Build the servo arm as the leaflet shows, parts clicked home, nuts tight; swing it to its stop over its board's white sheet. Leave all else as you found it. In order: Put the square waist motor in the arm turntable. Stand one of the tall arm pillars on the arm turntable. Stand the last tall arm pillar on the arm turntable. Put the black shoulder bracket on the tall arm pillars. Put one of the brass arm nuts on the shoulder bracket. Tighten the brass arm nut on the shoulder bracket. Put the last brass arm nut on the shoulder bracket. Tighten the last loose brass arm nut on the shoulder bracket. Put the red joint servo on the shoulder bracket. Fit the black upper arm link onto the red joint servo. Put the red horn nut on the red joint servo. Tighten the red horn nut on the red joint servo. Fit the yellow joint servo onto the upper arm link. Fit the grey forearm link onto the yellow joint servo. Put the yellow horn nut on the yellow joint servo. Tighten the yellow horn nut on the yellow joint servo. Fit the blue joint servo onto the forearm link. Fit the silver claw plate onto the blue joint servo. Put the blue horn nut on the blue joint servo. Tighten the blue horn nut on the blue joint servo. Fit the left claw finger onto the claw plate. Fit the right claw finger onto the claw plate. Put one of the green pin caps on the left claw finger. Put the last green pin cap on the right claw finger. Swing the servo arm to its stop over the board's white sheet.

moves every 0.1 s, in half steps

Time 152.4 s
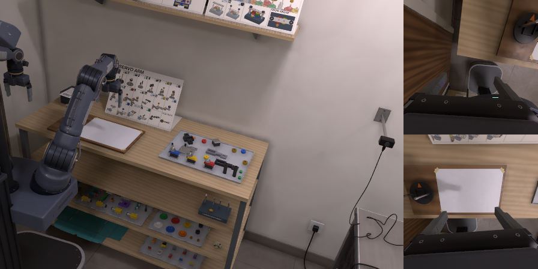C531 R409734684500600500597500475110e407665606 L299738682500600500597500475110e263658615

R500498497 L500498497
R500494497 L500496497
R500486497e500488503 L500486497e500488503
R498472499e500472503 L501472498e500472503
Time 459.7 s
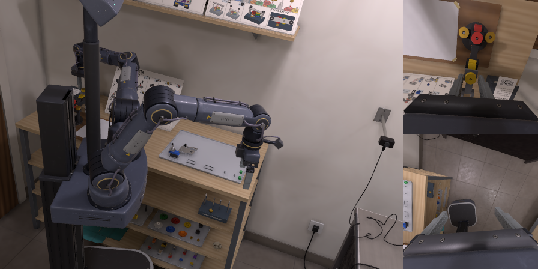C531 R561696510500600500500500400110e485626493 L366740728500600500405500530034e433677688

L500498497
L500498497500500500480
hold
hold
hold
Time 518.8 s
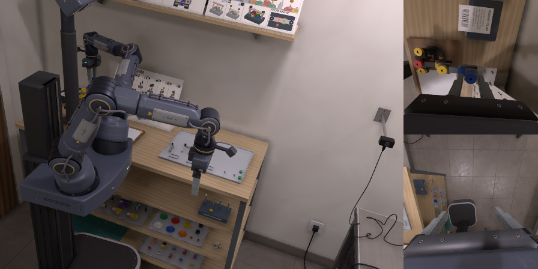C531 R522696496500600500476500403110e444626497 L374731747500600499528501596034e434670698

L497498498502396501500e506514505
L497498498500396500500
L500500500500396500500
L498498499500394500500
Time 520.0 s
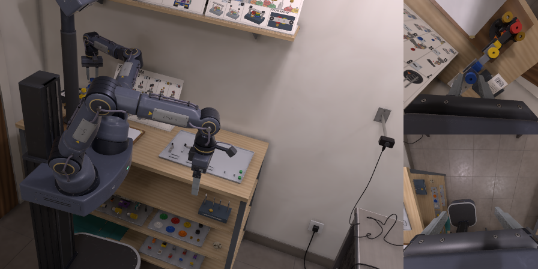C531 R522696496500600500476500403110e444626497 L374731747500600500406500467034e436675699

L498498499500496500500
L500500500500500500480
L498500499
hold
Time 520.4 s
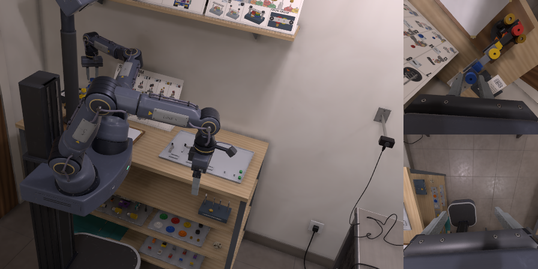C531 R522696496500600500476500403110e444626497 L374731747500600500407500463034e436676699

hold
hold
hold
hold
hold
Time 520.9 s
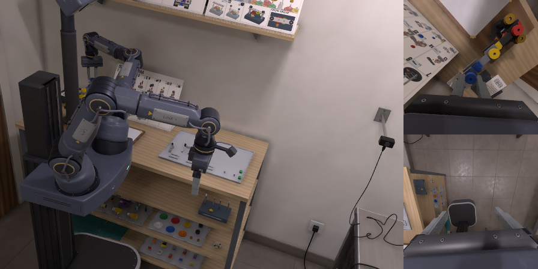C531 R522696496500600500476500403110e444626497 L374731747500600500407500463025e436676699

L498498499500544500500e500502500
L498498499500588500500
L498498499500604500500
L498498499501602498500e500494497
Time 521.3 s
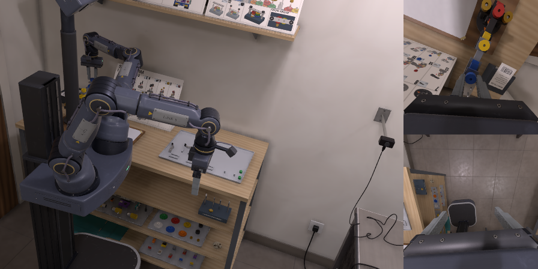C531 R522696496500600500476500403110e444626497 L374731747500600500401500514025e436674699

L498498499501602498500
L498498499500604500500
L498498499500604500500e501492496
L498498499500602500500
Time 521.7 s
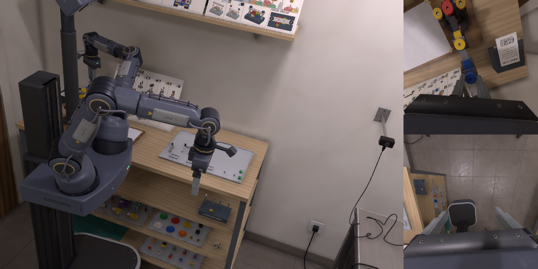C531 R522696496500600500476500403110e444626497 L374731747500600500432500573025e435673699

L498498499500606500500
L498498499501606498500e498490496
L498498499501604498500
L498498499500606500500
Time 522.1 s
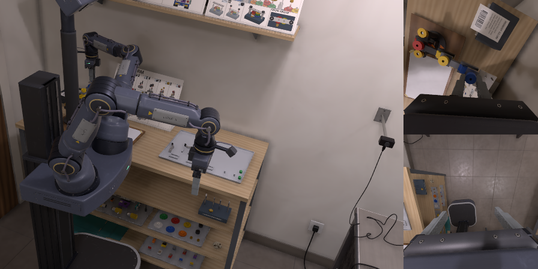C531 R522696496500600500476500403110e444626497 L374731747500600499514501599025e434670698

L498498499502604501500
L500498497501604498500e498490496
L500498497501604498500
L498500499500602500500
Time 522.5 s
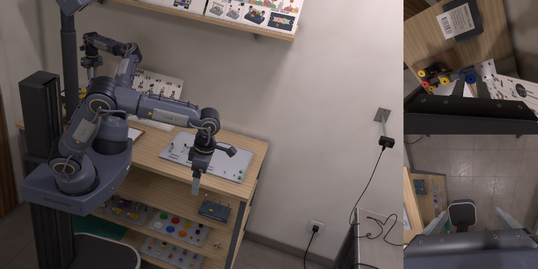C531 R522696496500600500476500403110e444626497 L374731747500600500579500561025e434668697

L498500499500606500500
L498498499500606500500e495492496
L498498499500604500500
L500498497500604500500
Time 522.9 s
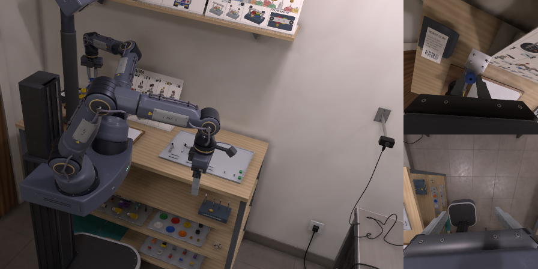C531 R522696496500600500476500403110e444626497 L374731747500600500599500486025e433665696

L498498496500604500500
L497498498500602500500e495490496
L498500499500604500500
L498500499500606500500
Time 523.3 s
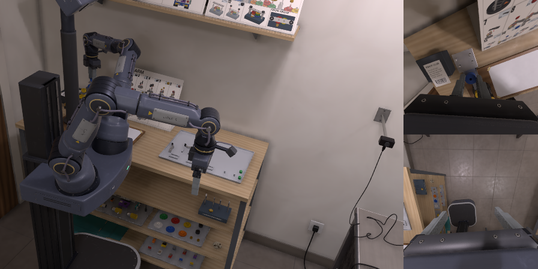C531 R522695496500600500476500403110e444626497 L374731747500600500569500427025e431662695

L498498499500606500500e494490495
L498498499500604500500
L498500499500604500500
L498498499501598498515
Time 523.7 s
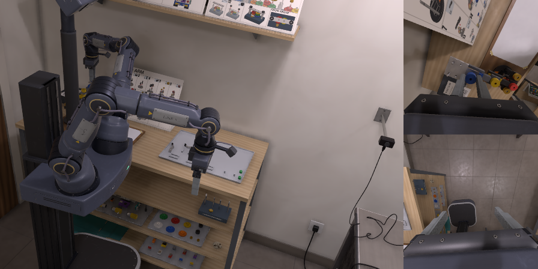C531 R522696496500600500476500403110e444626497 L374731747500600499486499401025e429660693

L497498498501560498509
hold
hold
L500500497502500501500
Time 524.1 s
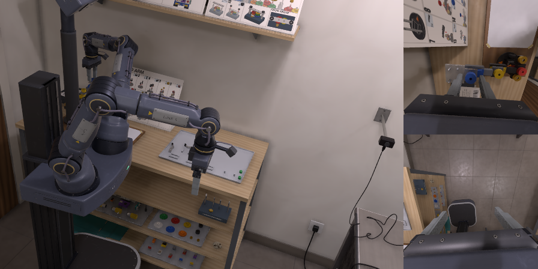C531 R522696496500600500476500403110e444626497 L374731747500600500461500408038e428659693

hold
L500498497500492500500
L498498499498456499500e505514506
L498498499500418500500
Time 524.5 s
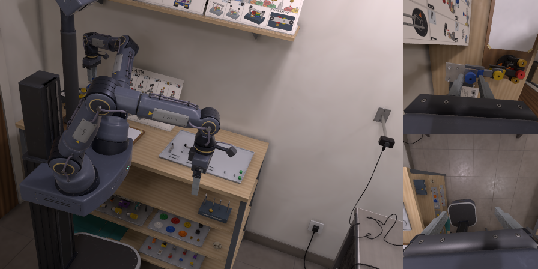C531 R522696496500600500476500403110e444626497 L374731747500600500474500403034e429659693

L498498499500400500500
L500498497501396498500
L498498499500396500500
L498500499500398500500e511518509
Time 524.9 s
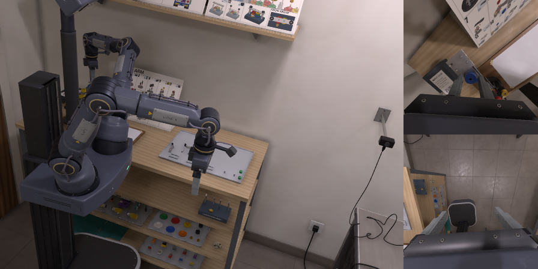C531 R522696496500600500476500403110e444626497 L374731747500600500549500413034e431661694

L498500499500398500500
L500498497500394500500
L500498497500396500500
L497498498500398500500e505516506
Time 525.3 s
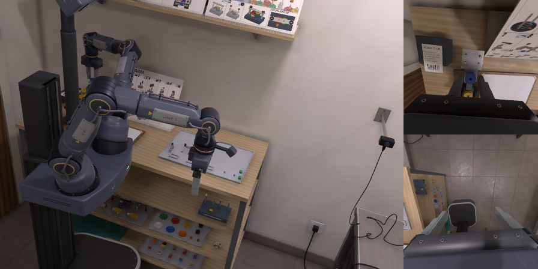C531 R522696496500600500476500403110e444626497 L374731747500600500593500463034e432664696

L498498499500398500500
L498500499500394500500
L498500499501396498500
L498498499501396498500e504514505
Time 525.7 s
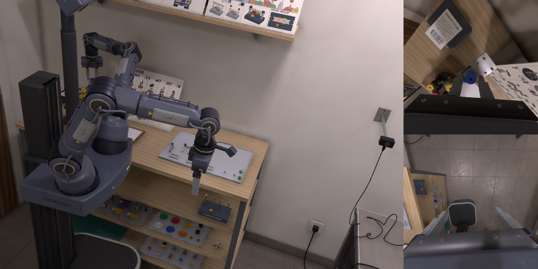C531 R522696496500600500476500403110e444626497 L374731747500600500587500549034e433667697

L500498497500398500500
L500500497500396500500
L497498498500396500500e504514505
L497498498500394500500
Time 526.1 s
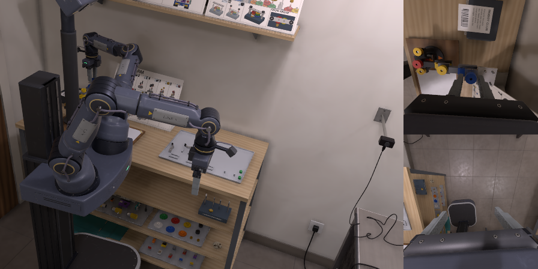C531 R522696496500600500476500403110e444626497 L374731747500600500538500593034e434670698

L498498499500396500500
L498498499500396500500e506514502
L498500499500396500500
L500500500500396500500
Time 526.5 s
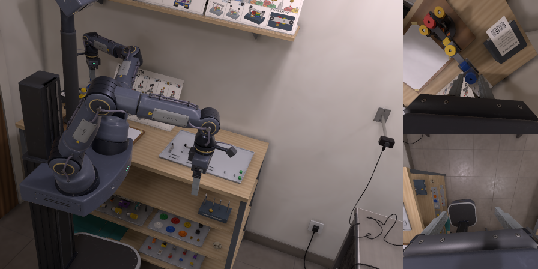C531 R522696496500600500476500403110e444626497 L374731747500600500461500592034e435673699

L498498499502396501500
L500498497502396501500e506512505
L500498497501396498500
L498500499501398498500
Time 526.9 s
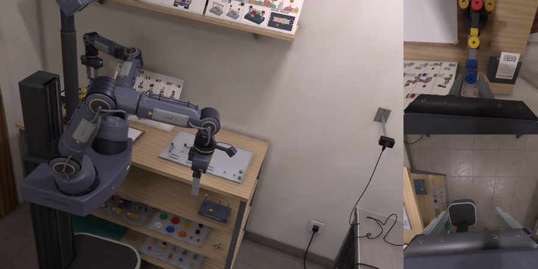C531 R522696496500600500476500403110e444626497 L374731747500600500404500528034e436674699

L497500498500396500500e500510503
L497498498500402500500
L498498499500438500500
L498498499500480500500
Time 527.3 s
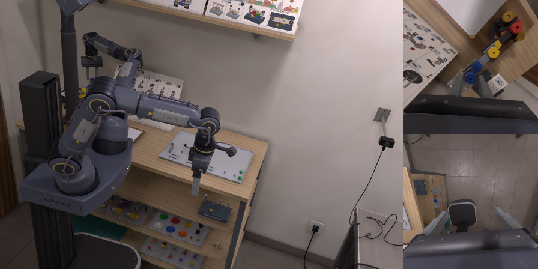C531 R522696496500600500476500403110e444626497 L374731747500600500407500464034e436676700

L498498499500496500500
L498498499500500500480
hold
hold
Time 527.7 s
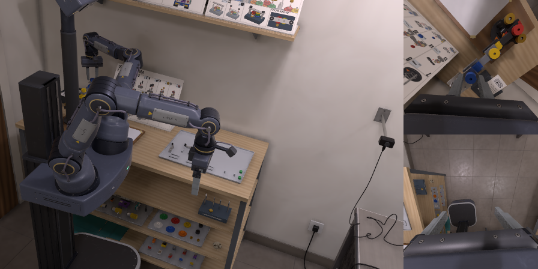C531 R522696496500600500476500403110e444626497 L374731747500600500407500463034e436676700

hold
hold
hold
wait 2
L498500499500544500500e503504500
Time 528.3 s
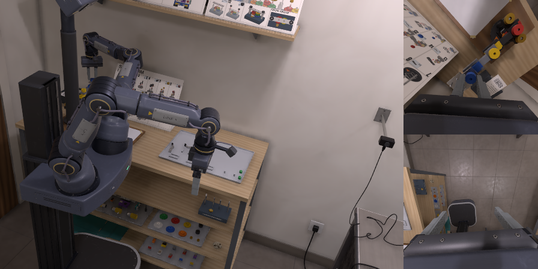C531 R522696496500600500476500403110e444626497 L374731747500600500406500466025e436676700

L498500499500588500500
L498500499500604500500
L497500498500604500500e500492497
L498500499500606500500
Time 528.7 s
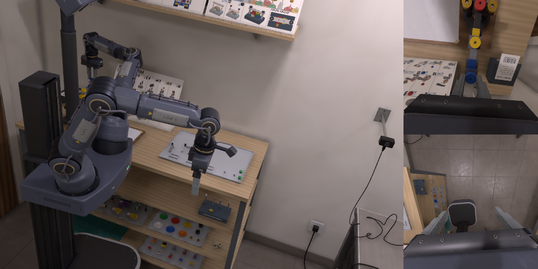C531 R522696496500600500476500403110e444626497 L374731747500600500409500542025e436675699

L498500499500602500500
L497500498501604498500e498490496
L498500499501604498500
L498500499500604500500e500492497
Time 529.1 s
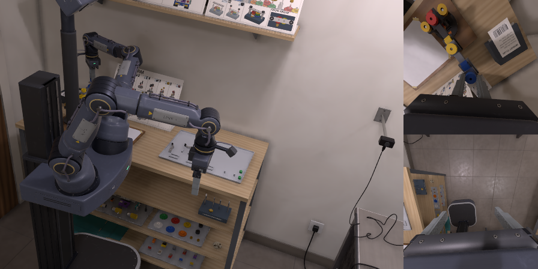C531 R522696496500600500476500403110e444626497 L374731747500600499466501594025e435672699

L498500499502606501500
L500500497501602498500e498490496
L498500499501604498500
L498500499500604500500
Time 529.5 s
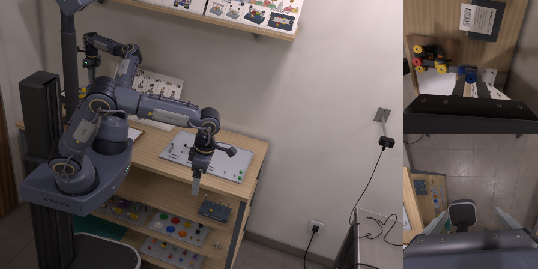C531 R522696496500600500476500403110e444626497 L374731747500600499542500591025e434670698

L498500499500602500500e500492497
L497500498501604498500
L497500498501604498500
L498500499500602500500e498492496
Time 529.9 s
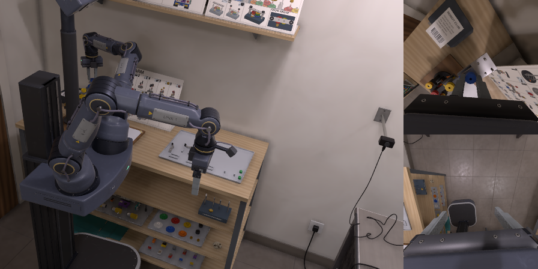C531 R522696496500600500476500403110e444626497 L374731747500600500594500535025e433667697

L500500497500604500500
L500500497500604500500
L498500499500604500500
L498500499500604500500e495490496
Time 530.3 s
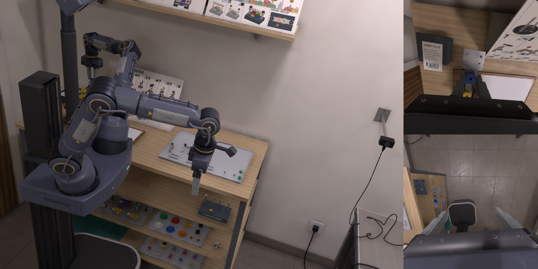C531 R522696496500600500476500403110e444626497 L374732747500600499591500459025e432664696

L497500498500606500500
L498500499500606500500
L498500499501602498500e495490494
L498500499501604498500
